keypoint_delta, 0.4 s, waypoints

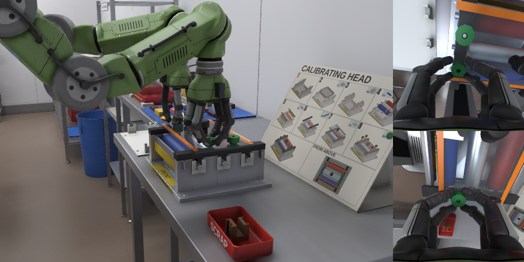R 28 264 877, 0 100 0, 87 0 49, 10, tips 19 -13 145, 18 13 146, -18 10 145, -18 -12 145. L -53 266 1082, 0 100 0, 48 0 -88, 20, tips 18 18 147, 18 -18 146, -18 -18 147, -18 18 147. Base. Camera 381, 0 27 96, 100 0 0

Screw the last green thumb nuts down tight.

R500500500519501475478501525t499495501i500506500m500508502r500494501 L500500500520500530479499471t500500500i500500500m500500500r500500500 B500500500
